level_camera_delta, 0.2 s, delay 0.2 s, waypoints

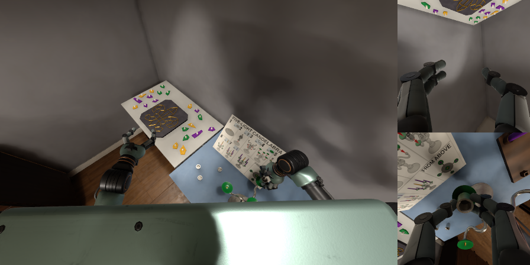R 323 682 157, -2 100 -3, 19 -2 -98, 20, tips 0 -18 145, 12 19 146, -12 18 146. L -252 506 325, 6 25 97, -98 -17 10, 68, tips 0 43 146, 12 -41 147, -12 -42 147. Base. Camera 1683, 0 84 54, 100 0 0

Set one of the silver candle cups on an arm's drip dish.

R501500501500510500485t500513495i500487495m500490496 L501500500500500500501t500500500i500500500m500500500 B500500500
